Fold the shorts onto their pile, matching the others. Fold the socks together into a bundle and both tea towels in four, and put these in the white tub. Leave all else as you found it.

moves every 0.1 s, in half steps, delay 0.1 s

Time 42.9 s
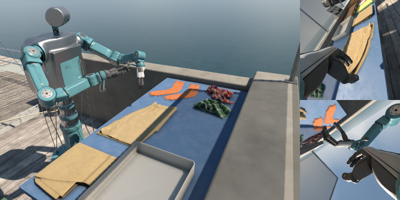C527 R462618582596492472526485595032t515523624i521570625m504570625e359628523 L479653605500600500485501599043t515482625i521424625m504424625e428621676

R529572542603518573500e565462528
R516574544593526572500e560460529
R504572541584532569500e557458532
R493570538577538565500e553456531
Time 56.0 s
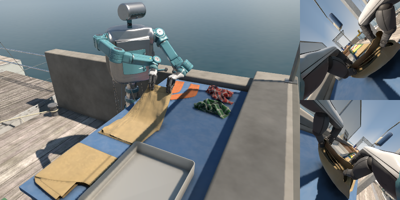C527 R500644577489587451482450415002t516533625i521550626m504550627e443595602 L526644562469587460554550568000t517465625i522449626m503452624e551633664

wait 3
R499492498498498499500 L501494498500498500500
R497484495 L499486496499496502500
R496476493496496501500 L498476493498496501500
R495470490496496501500 L498468493498496501500
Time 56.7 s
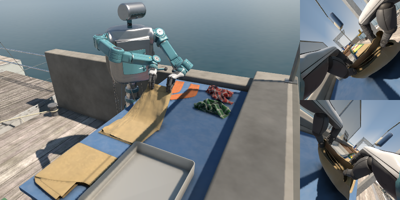C527 R500641576490586450483449416002t516533625i521550626m504550627e442593601 L526641561469586459552551569000t517465625i522449626m503452624e551632664

R494460486496494501500 L497460491495494503500
R494452484494492500500 L497454489494492505500
R493442481492492500500 L496444486494490505500
R491438481493490502500 L496436484493490504500
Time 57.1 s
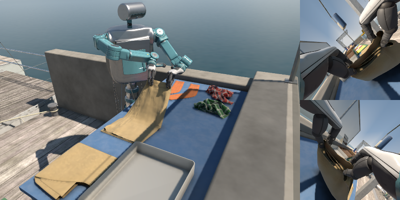C527 R499633573493584446487446417002t516533625i521550626m504550627e439589599 L526633559469584456548554569000t517465625i522449626m503452624e552631662

R490434478493490502500 L496434486493490504500
R490434478491490502500e472452489 L496434486493490504500
R492432479491490502500e471452491 L495434488493490504500i496527486
R492432479491490502500e473454494 L497432489493490504500
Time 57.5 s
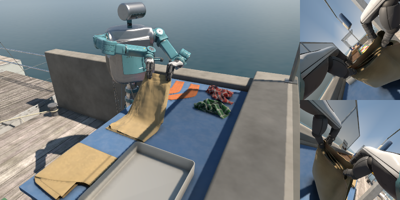C527 R497619568496581441494441419002t517533625i521551626m504550627e433580596 L525619556471581449541559570000t517465625i522449626m503452624e552627659

R492434477492490500500 L499434489493490504500
R492434479492490500500 L498434491493488504500
R492432479492486500500 L496434493493486504500
R492432479490482499500 L496432493493484504500
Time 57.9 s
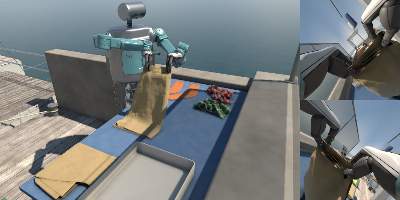C527 R495603563501577436501436423002t517533625i521551626m504550627e424569594 L524603553473577442532564570000t516465625i522449626m503452624e551622655

R491432481490480499500e451458498 L497432495493480502500e508474488
R493432481492478500500e448460501 L497432495491476502500e510472488
R493430481492476498500e444466500 L497430495491476502500e505472485
R493430481492476498500e440482499 L495432496491476502500e503468482
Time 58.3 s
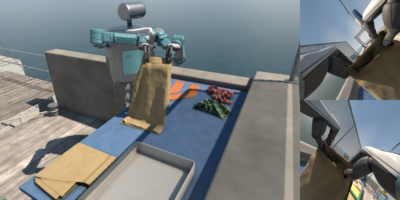C527 R494590559511573433511432428002t517534625i521551626m504550627e416563594 L524590552481574435521568570000t516464625i522449626m503452624e552618653

R492430479490476497500 L495432496491476502500e503464484
R494432479490476497500 L497434497491476503500e503460484
R494432479490474497500 L496434499491476503500e499458481
R492436479492474498500 L496436501491474502500e501452482
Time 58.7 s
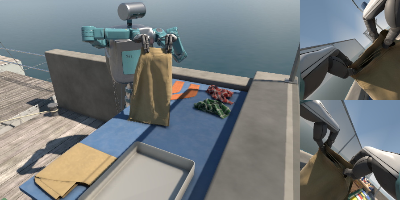C527 R494575554524569432522427435002t518534625i521552626m504550627e404559594 L524575551492569428508572569000t516464625i522449626m503452624e553611650

R490436476494474498500 L493438504494474500500e503444482
R490438476494472498500 L491440510496472499500e497444482
R494444477496474499500 L490446514496474499500e493448483
R494452479497476497500 L487452517496478501500e492450485
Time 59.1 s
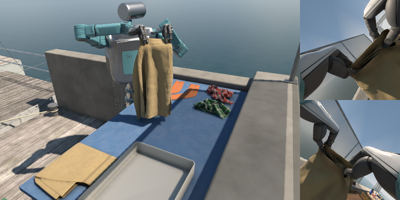C527 R492562549538566435534425444001t519534625i521552626m504549627e393557596 L523562552506566425495575566000t515464625i522449626m503451625e553600646

R495462482497480497500 L489462516498482501500e489460486
R494468486499484498500 L490470514498484499500
R497476491498488499500 L491478510500488500500
R498482493498492499500 L493484508500492500500
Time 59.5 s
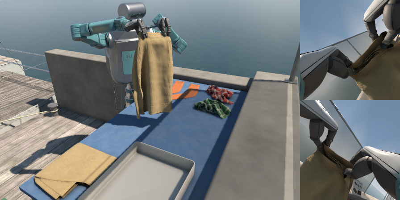C527 R492554546548564440540423450001t519534625i521552626m504549627e387556597 L520554555517565426486576563000t515464625i522449626m503451625e550591642

R499490496 L496492505
hold
R500500500
L500498500
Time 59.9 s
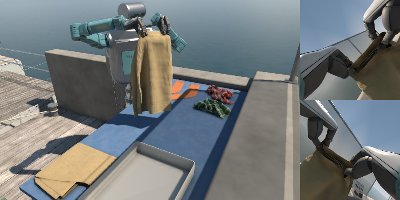C527 R492552545549564441541423451001t519534625i521552626m504549627e387556597 L520553555518565426484576563000t515464625i522449626m503451625e549590642

hold
hold
hold
hold
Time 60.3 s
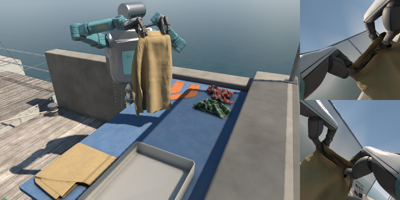C527 R492553545549564441541423451001t519534625i521552626m504549627e387556597 L520553555518565426485576563000t515464625i522449626m503451625e549590642

hold
hold
hold
hold
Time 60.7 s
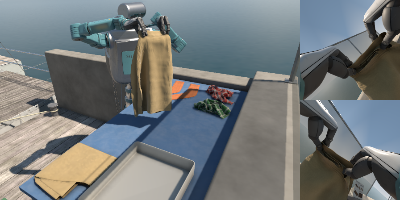C527 R492553545549564441541423451001t519534625i521552626m504549627e387556597 L520553555518565426485576563000t515464625i522449626m503451625e549590642

hold
hold
hold
hold
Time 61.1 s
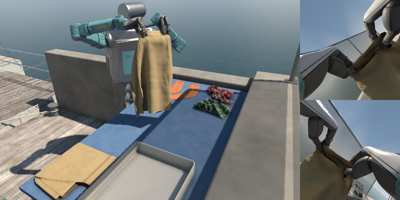C527 R492553545549564441541423451001t519534625i521552626m504549627e387556597 L520553555518565426485576563000t515464625i522449626m503451625e549590642

hold
hold
hold
hold
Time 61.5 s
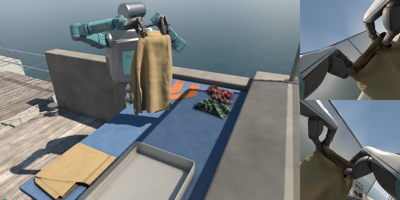C527 R492553545549564441541423451001t519534625i521552626m504549627e387556597 L520553555518565426485576563000t515464625i522449626m503451625e549590642

hold
hold
hold
hold
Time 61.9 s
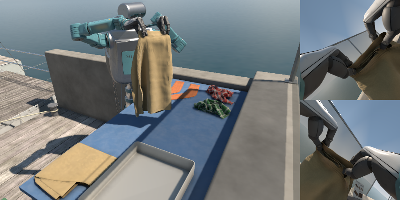C527 R492553545549564441541423451001t519534625i521552626m504549627e387556597 L520553555518565426485576563000t515464625i522449626m503451625e549590642

hold
hold
hold
hold
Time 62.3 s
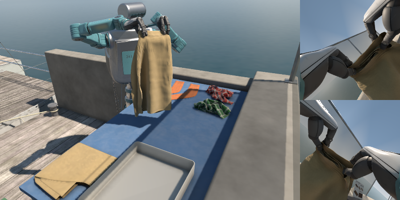C527 R492553545549564441541423451001t519534625i521552626m504549627e387556597 L520553555518565426485576563000t515464625i522449626m503451625e549590642

hold
hold
hold
hold
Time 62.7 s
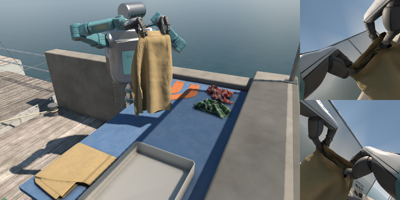C527 R492553545549564441541423451001t519534625i521552626m504549627e387556597 L520553555518565426485576563000t515464625i522449626m503451625e549590642

hold
hold
hold
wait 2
B500498501
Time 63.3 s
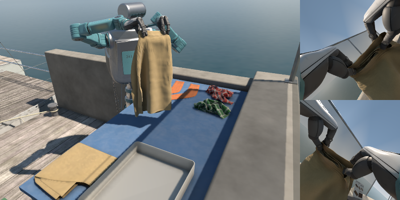C527 R492553545549564441541423451001t519534625i521552626m504549627e387556597 L520553555518565426485576563000t515464625i522449626m503451625e549590642

B500494502
B501489504
B502484507
B503479509
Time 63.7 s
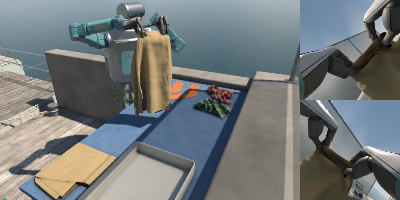C527 R490553544550564441542423451001t519534625i521552626m504549626e384556594 L518553554519565426484576563000t515464625i522449626m503451625e546590641

L500500500 B503474511
B503470513
B504465515
B505461517
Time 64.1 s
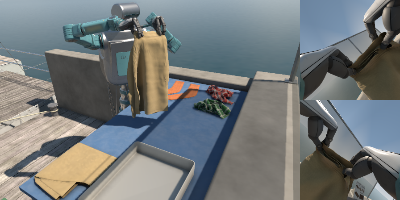C527 R485553540551564443543423453001t519534625i521552626m504549626e379556588 L513553551521565427482576562000t515464625i522449626m503451625e539590640

B505456519
B506452520
B507449522
B507446524
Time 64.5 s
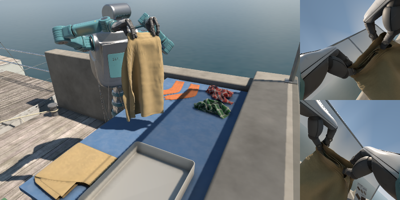C527 R476552531555564447546423456001t519534625i521552626m504549626e366556571 L503553545526565428478576561000t515464625i522449626m503451625e522590634

B507442525
B507439526
B508437527
B509434528
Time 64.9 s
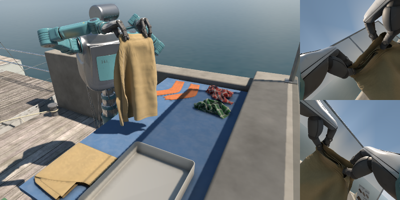C527 R468553522559564451549423459001t520534625i521552626m504548626e357556556 L493553537531565430473576559000t515464625i522449626m503451625e509590628

B509432529
B509430530
B509429531
B510428531
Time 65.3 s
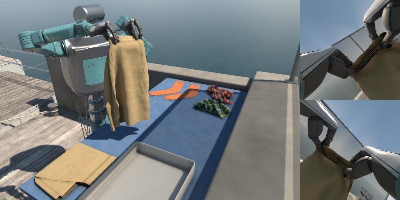C527 R457553508563564456553423464001t520534625i521552626m504548626e344556533 L482553526537565433468576556000t515464625i522449626m503451625e489590618

B510428531
B510427531
B509427531
B509428531
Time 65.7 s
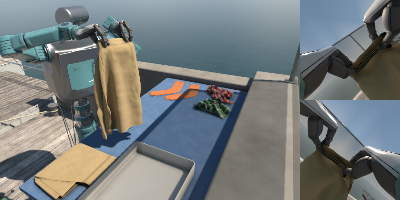C527 R447553491567564463556423470001t520534625i521552626m504548626e330556500 L469553511544565438462576553000t514464625i522449626m503451625e464590602

B510429531
B510429531
B509431530
B508433529
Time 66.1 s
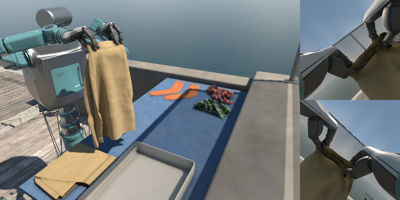C527 R440553475571564470559423475000t520534625i521552626m504548626e323556474 L460553498550565442457576549000t514464625i522449626m503451625e446590588

B508435528
B508437527
B508440526
B508443524
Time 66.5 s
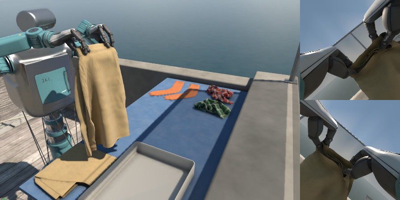C527 R434553461573564476561423480000t521534625i521552626m504547626e318556450 L452553485555565447453576545000t514464625i522449626m503451625e431590574

B507446523
B506450522
B505454520
B505458518
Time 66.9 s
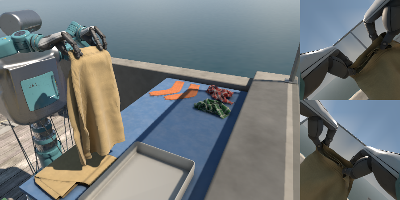C527 R431553450574564480562423484000t521534625i521552626m504547626e316556434 L448553475558565450451576542000t514464625i522449626m503451625e422590564

B505462516
B504466514
B503470512
B503475511
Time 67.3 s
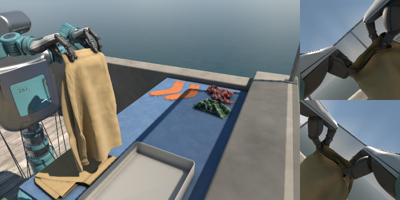C527 R429553441575564484563423487000t521534625i521552626m504547626e314556419 L444553467560565453449576540000t514464625i522449626m503451625e414590554

B502481509
B501486506
B501491504
B501495502
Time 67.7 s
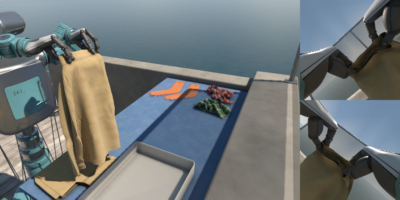C527 R428553437576564486563423488000t521534625i521552626m504547626e314556411 L443553464561565455448576538000t514464625i522449626m503451625e410590549

hold
hold
hold
hold
